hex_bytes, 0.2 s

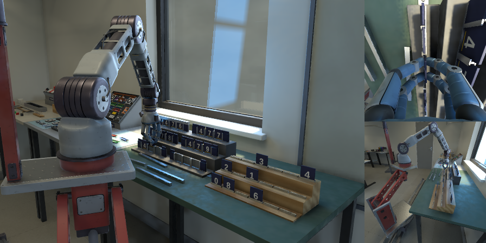R -156 439 1535, 2 100 -1, 72 -1 69, 0, tips 18 -7 146, 18 7 146, -18 7 146, -18 -8 146. Base. Camera 516, 0 22 98, 100 0 0

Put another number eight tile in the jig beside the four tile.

7F07FC8727F4811800FFF800800800800800800800800800800800800800800800
